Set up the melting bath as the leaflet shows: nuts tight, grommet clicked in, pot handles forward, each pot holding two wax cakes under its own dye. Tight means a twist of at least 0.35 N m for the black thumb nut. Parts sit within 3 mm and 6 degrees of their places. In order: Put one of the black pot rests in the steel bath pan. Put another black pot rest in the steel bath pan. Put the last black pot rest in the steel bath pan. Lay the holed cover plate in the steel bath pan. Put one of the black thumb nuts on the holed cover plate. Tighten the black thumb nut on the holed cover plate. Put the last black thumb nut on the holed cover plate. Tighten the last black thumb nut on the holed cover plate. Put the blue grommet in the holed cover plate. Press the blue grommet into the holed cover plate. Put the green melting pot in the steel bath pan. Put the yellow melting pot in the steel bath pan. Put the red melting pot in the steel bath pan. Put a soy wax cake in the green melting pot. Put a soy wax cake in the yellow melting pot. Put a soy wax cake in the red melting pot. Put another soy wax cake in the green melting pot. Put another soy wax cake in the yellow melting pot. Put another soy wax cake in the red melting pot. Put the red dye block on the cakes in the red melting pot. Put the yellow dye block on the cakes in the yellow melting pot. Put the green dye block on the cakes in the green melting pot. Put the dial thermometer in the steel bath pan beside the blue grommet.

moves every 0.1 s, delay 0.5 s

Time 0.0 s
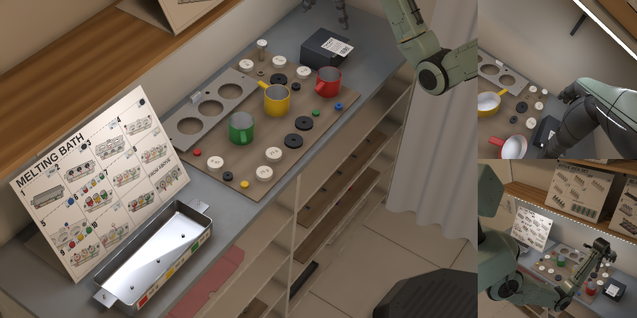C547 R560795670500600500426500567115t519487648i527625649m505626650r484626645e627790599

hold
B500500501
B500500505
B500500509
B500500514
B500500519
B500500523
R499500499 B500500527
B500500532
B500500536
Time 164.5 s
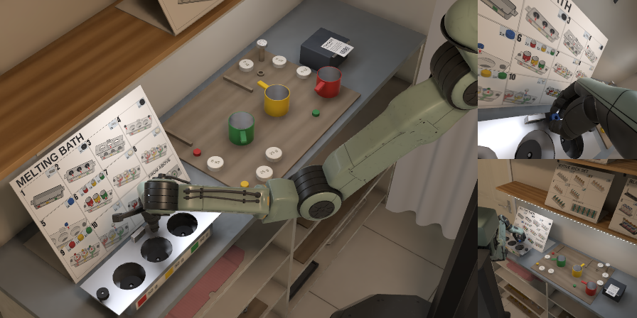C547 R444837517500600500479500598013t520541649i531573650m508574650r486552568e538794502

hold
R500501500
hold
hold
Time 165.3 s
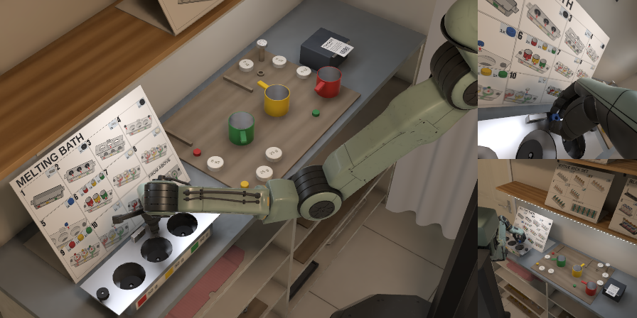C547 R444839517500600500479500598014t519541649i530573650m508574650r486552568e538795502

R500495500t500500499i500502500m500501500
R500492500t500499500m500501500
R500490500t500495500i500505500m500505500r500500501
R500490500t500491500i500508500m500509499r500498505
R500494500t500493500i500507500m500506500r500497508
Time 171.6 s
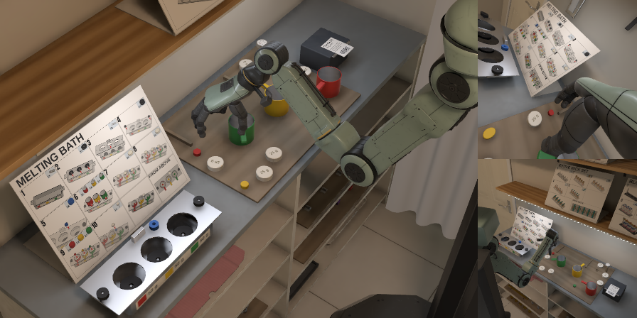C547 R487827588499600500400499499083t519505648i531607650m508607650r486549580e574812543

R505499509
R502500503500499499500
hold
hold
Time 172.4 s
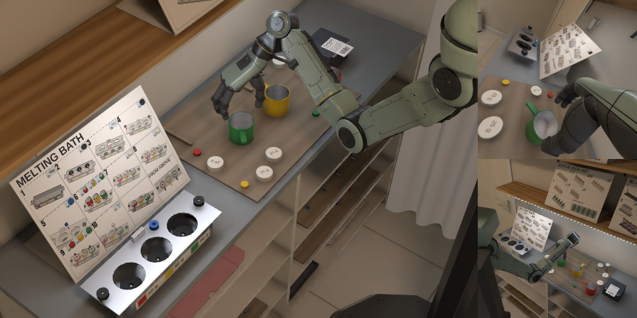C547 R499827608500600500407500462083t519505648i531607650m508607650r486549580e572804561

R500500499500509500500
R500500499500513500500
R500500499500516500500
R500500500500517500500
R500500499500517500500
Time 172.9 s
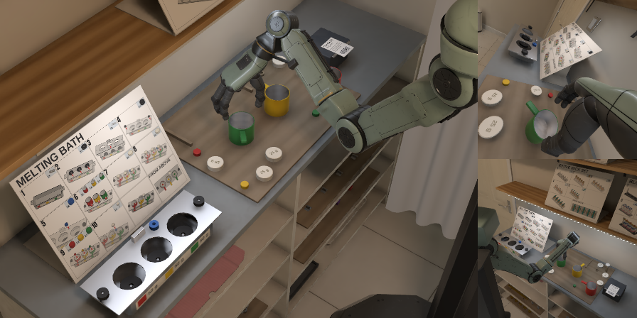C547 R499827608500600500407500463083t519505648i531607650m508607650r486549580e572804561

R500500499501516500500
R500500499501515500500
R499500499500513501500
R500500500500509501500
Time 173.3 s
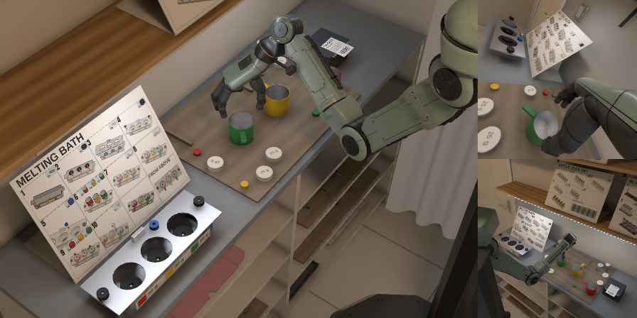C547 R499827608500600500401500483083t519505648i531607650m508607650r486549580e574806557

R500500500500504500500
R500500500
hold
hold
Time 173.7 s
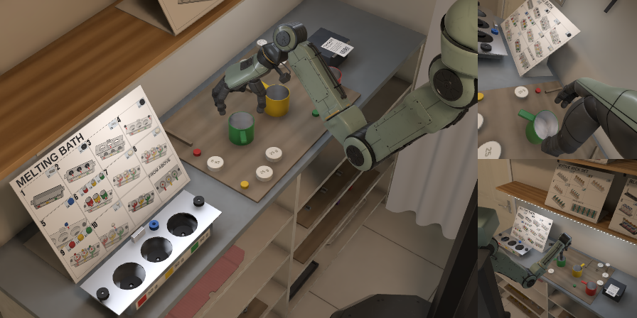C547 R499827608500600500400500508083t519505648i531607650m508607650r486549580e577810552

hold
hold
hold
R500508500
R500517500
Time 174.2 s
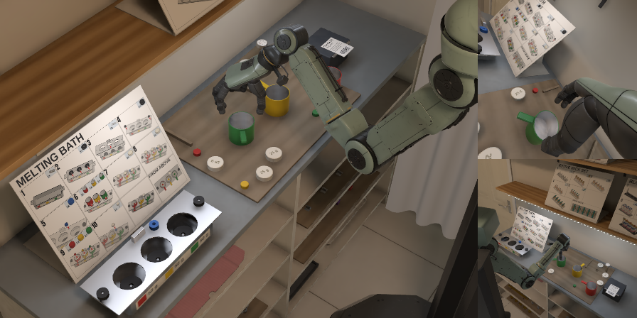C547 R499827608500600500401500513083t519505648i531607650m508607650r486549580e578811550

R501522500
R501522500
R500517500
R500513500
R500507500
hold
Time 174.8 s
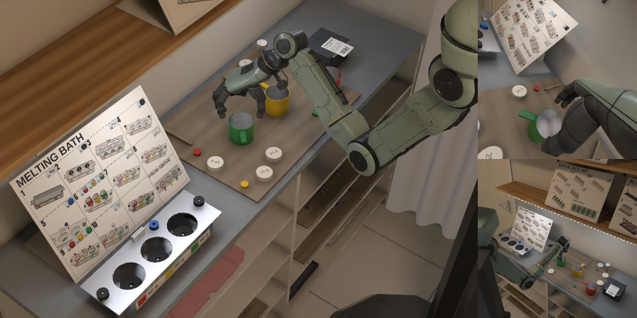C547 R499832608500600500401500513083t519505648i531607650m508607650r486549580e578811549

hold
Rt500504500i500498500m500498500
Rt500507500i500494500m500495500
Rt500510500i500491500m500491500
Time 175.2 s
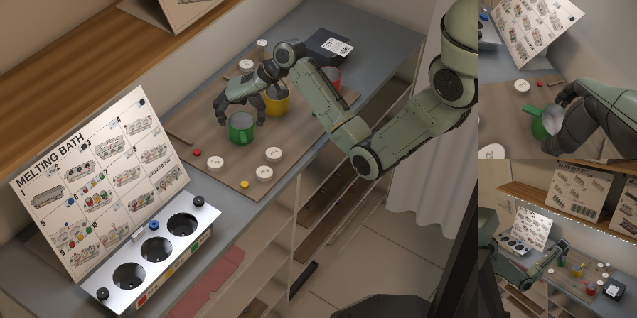C547 R499839608500600500401500513083t519505648i531607650m508607650r486549580e580813547

Rt500511500i500489500m500490500
Rt500504500i500489500m500489500
Rt500504500i500498500m500499500
Rt501516499i499495500m500495499r500500497
Rt502529497i499491499m500492498r500500496
R500498500t502530496i498488499m500489497
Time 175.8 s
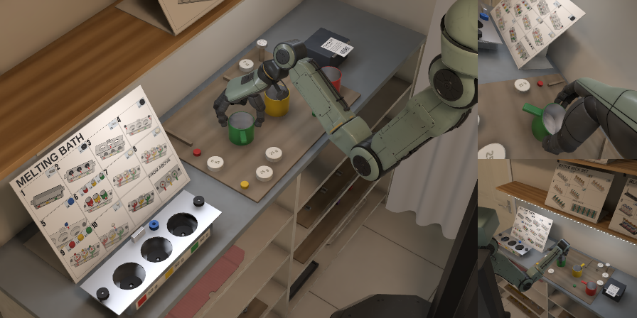C547 R499839608500600500401500513072t520511648i531602650m508603650r486549580e581813547

R500487500t502530495i498484498m500486497r500500497
R499473499m500485497r500500497
R497463494500499500500r500500497
R495460487500497499500r500501497
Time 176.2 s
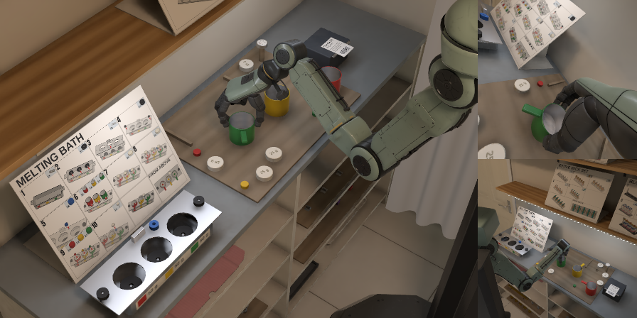C547 R499839608500600500401500513068t519512649i531599650m508599650r486549579e581813547

R490465475500493500500r500501497
R486475464500490500500
R482486456499488500500r500501497
R480495452499487500500
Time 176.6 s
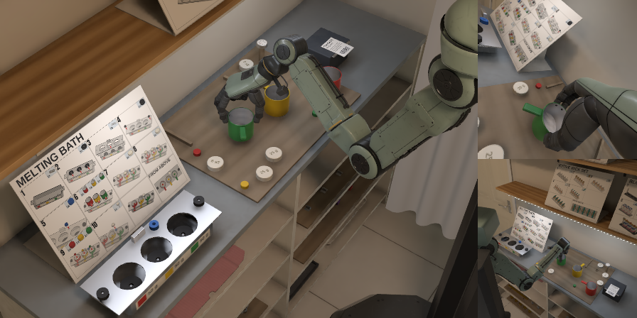C547 R499833608499600500401499513065t520515649i531599650m508599650r487549574e579812548

R480500451499487499500
R481500451499487500500r500501498
R481499451499487500500
R481499451500487500500
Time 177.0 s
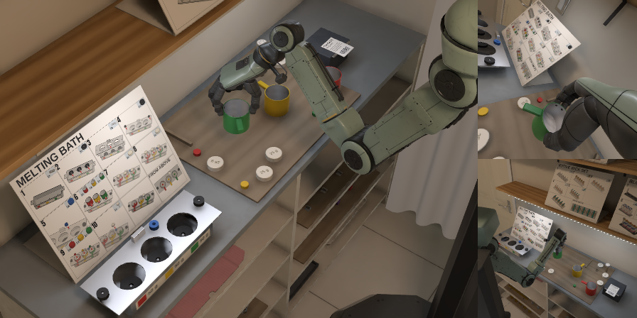C547 R495819598500600501400499504065t520515649i531599650m508599650r486550571e574810549

R480499451500487501500
R480500451499487501500
R480500451499486500500
R480499452499486500500
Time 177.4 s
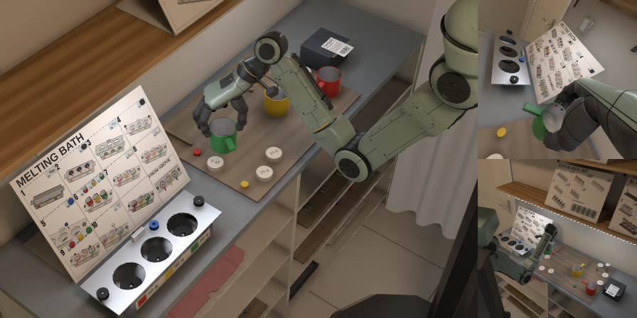C547 R486818577500600500401500484065t520515649i531599650m508599650r486551568e570810543

R481499452499487500500
R481500452499487500500
R481503452499487501500
R483508456499489501500
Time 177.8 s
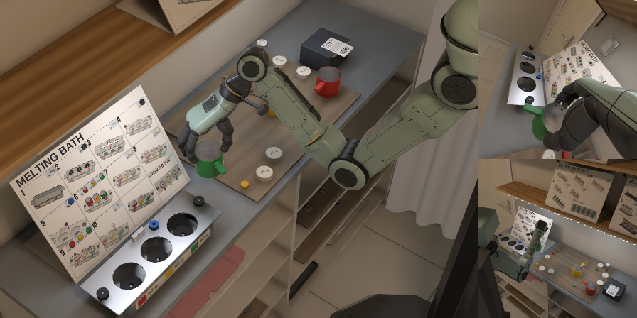C547 R476818555500600501406500465065t520515649i531599650m508599650r486551567e565810537

R488513469499492501500
R493515483499495500500
R497510493
hold
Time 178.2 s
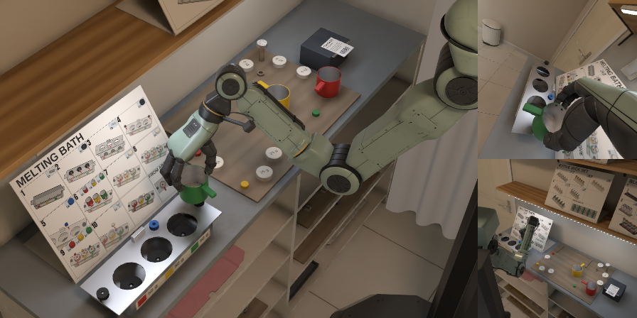C547 R467818534501600500416501446065t520515649i531599650m508599650r486551567e558808531

hold
R500500501500500501500
hold
hold
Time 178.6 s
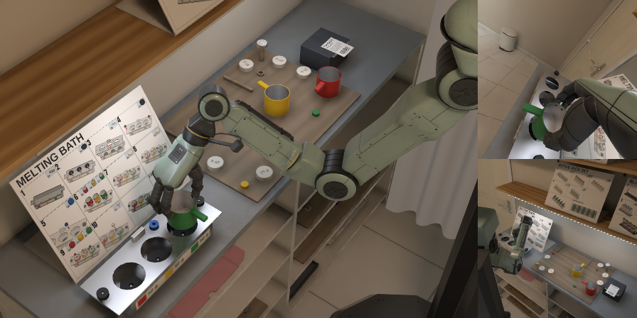C547 R461823519501600500424500436065t520515649i531599650m508599650r486551567e555807526

hold
R500507501500500499500
R500514502499500498500
R500516502
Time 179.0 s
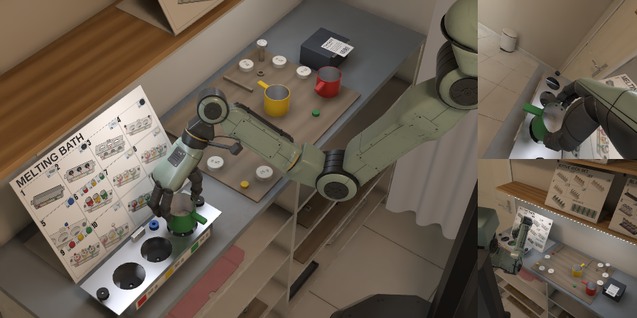C547 R461824519500600500424500435065t520515649i531599650m508599650r486551567e555807526

R500515501
R500514500
R501514499
R501514499
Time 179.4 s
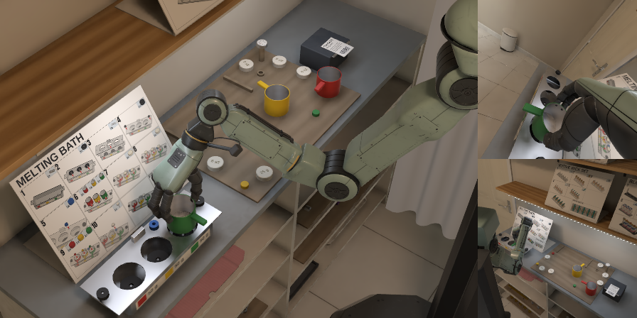C547 R461826519501600499424500435065t520515649i531599650m508599650r486551567e555807526

R500512500
R500507500
hold
hold
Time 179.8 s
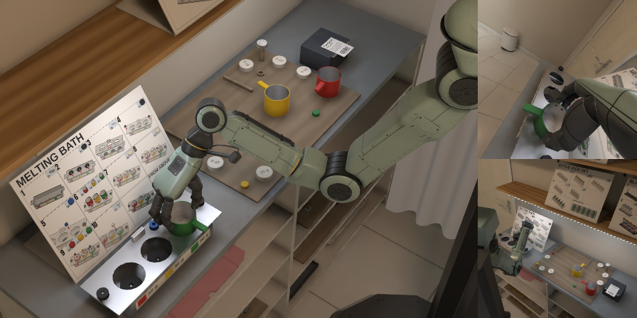C547 R461833520502600499424500435065t520515649i531599650m508599650r486551567e557808526

R500502500t501522497i499488499m500489498
Rt500508500i500496500m500496500
Rt500499500i500501500m500501500
hold
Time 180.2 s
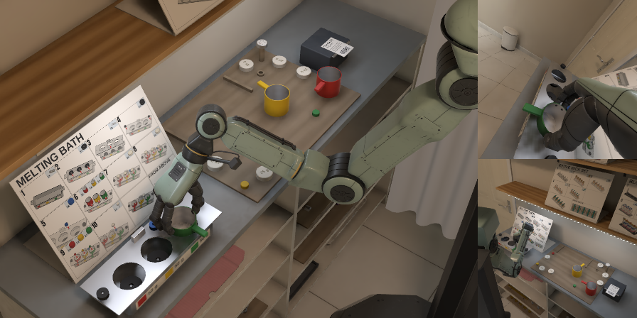C547 R461837520501600499424500435065t520514649i531599650m508599650r486551567e559809525

Ri500501500m500501500
Rt501500500i500501500m500501500
Rt500498500i500503500m500503500
Rt500493500i499507500m500507500r500499504
Rt500491500i499508500m501509500r500497507
Rt500494500i500505500m501505500r500498509
Ri500501500r500498507
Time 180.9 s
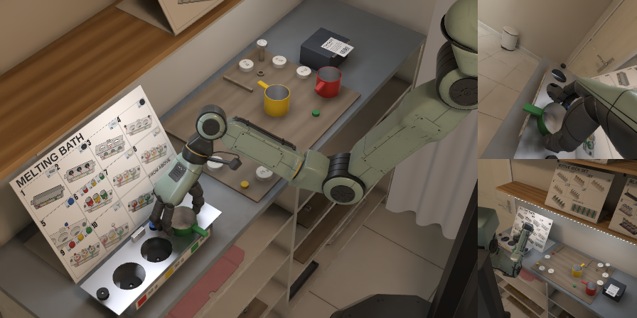C547 R461838520501600499424500435070t520512649i531601650m507601650r486551567e559809525

Rm500499500r500500505
R500498500r500500503
R500491500r500500502
R500483500
R500481500
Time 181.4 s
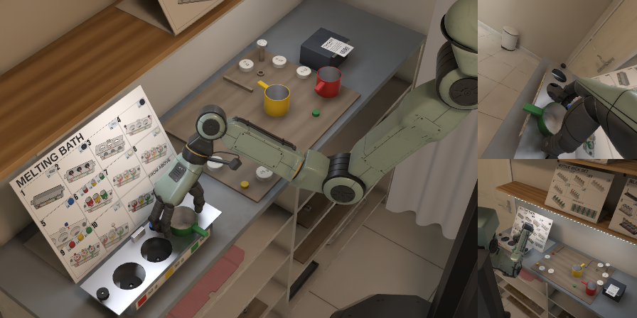C547 R461838520502600499424500435085t520504649i531609650m508609650r487549574e559809525

R500482500
R500489500
hold
hold
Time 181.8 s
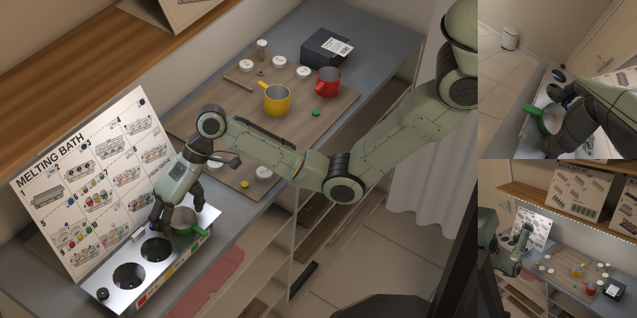C547 R461836520501600499424500435085t520504649i531608650m508608650r487548579e558809525

hold
hold
hold
hold
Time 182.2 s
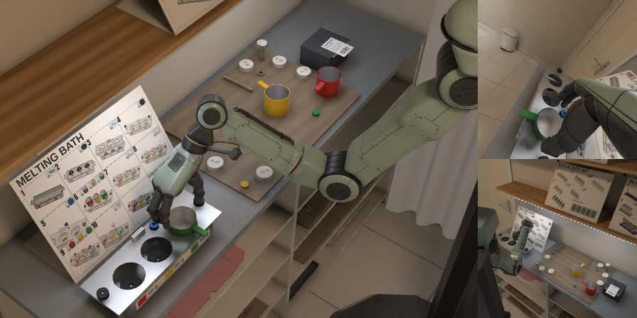C547 R461829520501600499424500435085t520504649i531608650m508608650r487548579e556808526

R504498508500505500500
R508496516500510500500
R513496523500514500500
R515497528500517500500
R516498530501519500500
R515499529501518500500
R515500529500518500500
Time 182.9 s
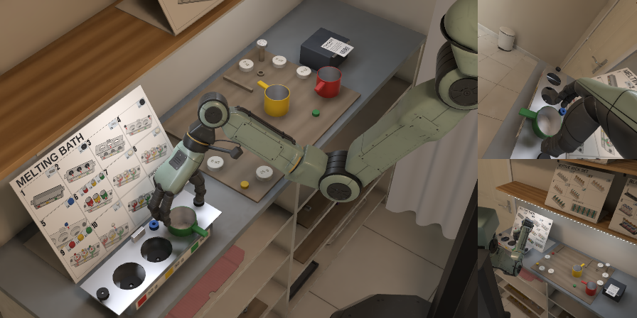C547 R462829522501600499420500439085t520504649i531608650m508608650r487548579e557808526

R516500530500519500500
R516499530501519499500
R515500530501518499500
R515500529501518500500
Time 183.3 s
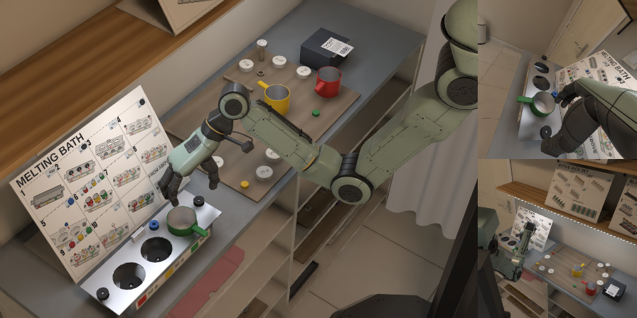C547 R469827534500600499407500462085t520504649i531608650m508608650r487548579e565812527

R515500529501518500500
R516500530501519499500
R516500530501519499500
R515500530501518500500
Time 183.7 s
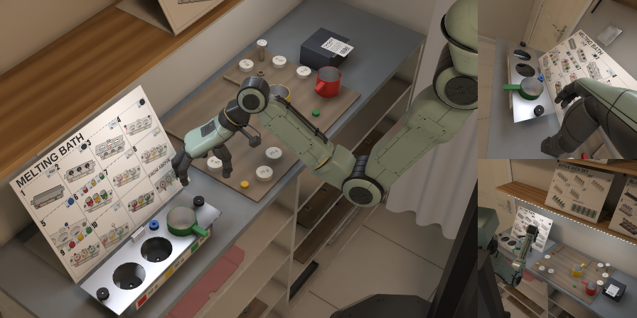C547 R476827547500600498401500490085t520504649i531608650m508608650r487548579e572815528

R515500529501518500500
R515501529500519500500
R515500529500519500500
R515500530501518499500
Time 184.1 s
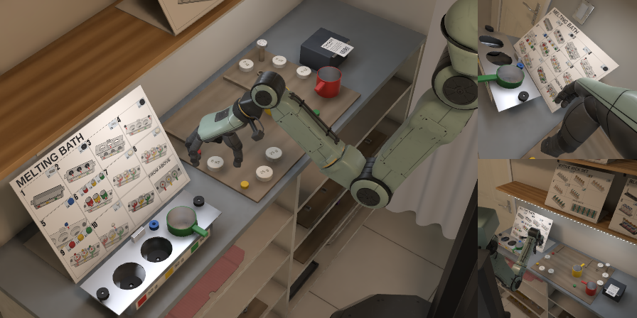C547 R483827560500600498402500519085t520504649i531608650m508608650r487548579e578817528

R515500529501518499500
R515500529501518499500
R516499529501518500500
R516499530501519500500
